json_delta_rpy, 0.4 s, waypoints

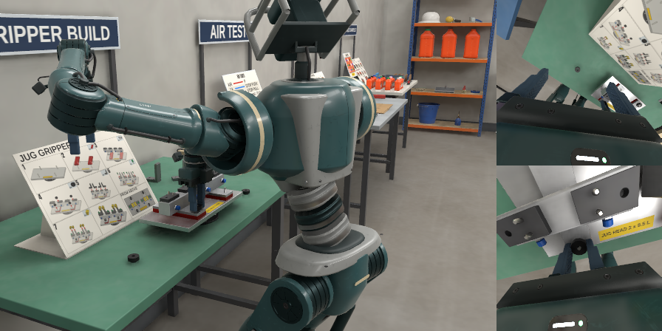R 356 59 80, -2 1 -100, 24 -97 -2, 27. L 381 383 316, 0 0 -100, 71 -71 0, 110. Base. Camera -687 928 578, 67 -69 -27, -72 -69 0

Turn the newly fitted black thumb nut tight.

{"right": {"position": {"x": 3.2, "y": -0.2, "z": 0.0}, "rotation": {"roll": -1.0, "pitch": 0.1, "yaw": -43.0}, "grip": 0.00}, "left": {"position": {"x": 0.4, "y": 0.0, "z": -0.2}}}
